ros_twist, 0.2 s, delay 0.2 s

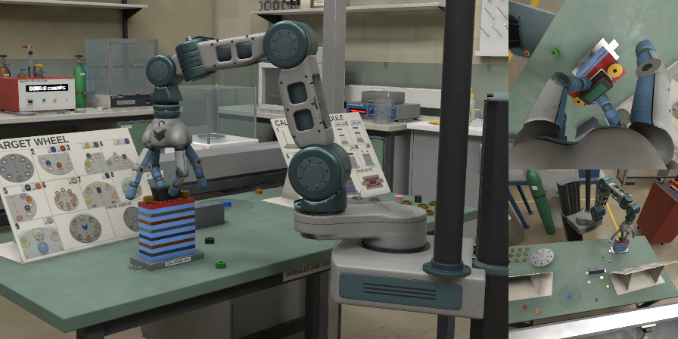R 556 68 1030, 0 0 -100, 86 -51 0, 19, tips 0 -17 156, 98 0 156, 0 21 157, -97 0 155. Base. Camera -112 1550 1342, 30 -94 -16, -95 -30 1

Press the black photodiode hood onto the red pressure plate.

twist: {linear: {x: 0.001, y: 0.000, z: -0.031}, angular: {x: 0.00, y: 0.00, z: 0.00}}
gripper: {position: 0.004}
thumb: {thumb_x: 0.000, thumb_y: 0.000, thumb_z: 0.000}
index: {index_x: 0.000, index_y: 0.000, index_z: 0.000}
middle: {middle_x: 0.000, middle_y: 0.000, middle_z: 0.000}
ring: {ring_x: 0.000, ring_y: 0.000, ring_z: 0.000}
cmd_vel: {linear: {x: 0.000, y: 0.000}, angular: {z: 0.00}}
